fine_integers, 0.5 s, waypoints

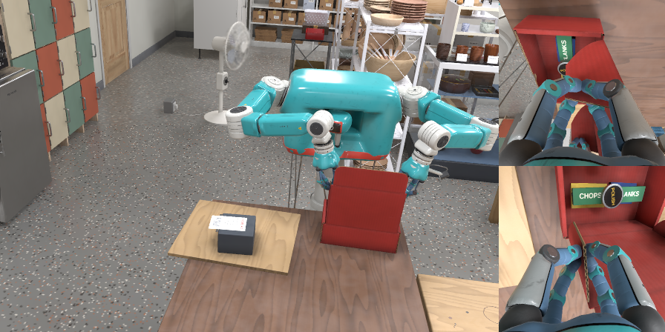R 480 -56 204, -1 25 -97, 76 63 16, 3, tips 0 -8 122, 9 0 123, 0 9 123, -9 0 122. L 499 168 204, -4 -25 -97, 74 65 -20, 4, tips 0 7 122, 8 0 123, 0 -10 124, -10 0 123. Base. Camera 1861 -228 940, -89 -6 -45, -8 100 4
48011,-5557,20413,-12657,-27301,-3417,349,0,-787,12220,898,0,12319,0,902,12321,-927,0,12245,49940,16816,20357,12396,27893,-3777,405,0,708,12223,802,0,12263,0,-1036,12391,-964,0,12323,0,0,0

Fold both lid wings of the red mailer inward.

48010,-6372,25282,-7293,-29680,-4070,2963,0,-2461,12256,2354,0,12298,0,2368,12318,-2403,0,12246,48358,18276,23336,17684,24658,-3151,2772,0,2349,12243,2337,0,12270,0,-2286,12331,-2334,0,12334,2,0,1
